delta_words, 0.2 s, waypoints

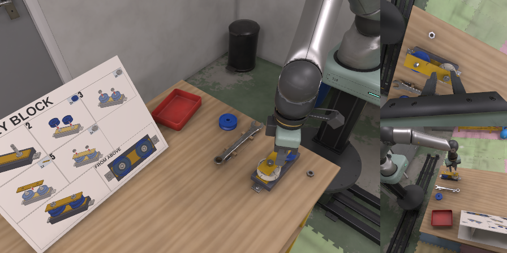R 186 564 431, 1 100 0, -24 0 -97, 30. Camera 662, -5 72 69, 100 6 0

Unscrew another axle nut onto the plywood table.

R left 20 down 12 near 1 cw 29
